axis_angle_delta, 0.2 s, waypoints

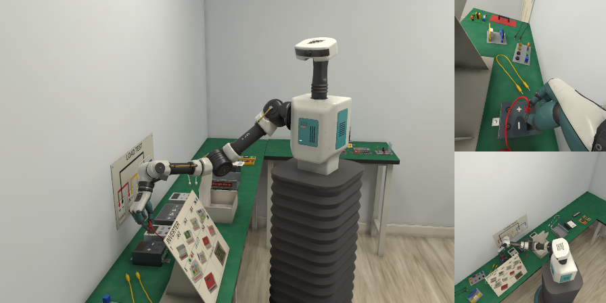R 545 -439 149, -10 28 -95, 99 7 -8, 0, tips 14 37 124, 16 58 126, 7 45 63, -10 43 56, -22 42 51. Base. Camera 1516 750 920, -74 -60 -30, -62 78 -1

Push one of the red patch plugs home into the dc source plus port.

position: 1.0 1.3 -2.2; rotation: 0.96 -0.27 0.10 10.1; thumb: 0.3 1.8 -0.7; index: 0.3 -1.7 -0.6; middle: 0.0 0.0 0.0; ring: 0.0 -0.1 0.0; little: 0.1 0.0 0.0
base: 0.0 0.0 0.0
